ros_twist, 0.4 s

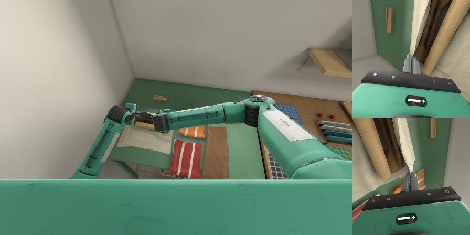R 566 36 861, 62 -13 -77, 76 -14 63, 2. L 602 227 861, 62 -11 -78, -76 14 -63, 2. Base. Head 0 55. Camera 127 1 1505, 57 0 -82, 0 -100 0

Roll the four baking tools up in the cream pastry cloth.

right_twist: {linear: {x: -0.041, y: 0.008, z: -0.009}, angular: {x: -0.02, y: -0.14, z: 0.01}}
right_gripper: {position: 0.004}
left_twist: {linear: {x: -0.042, y: 0.008, z: -0.010}, angular: {x: -0.04, y: -0.17, z: 0.00}}
left_gripper: {position: 0.004}
cmd_vel: {linear: {x: 0.000, y: 0.000}, angular: {z: 0.000}}
head: {pan: 0.00, tilt: 0.00}
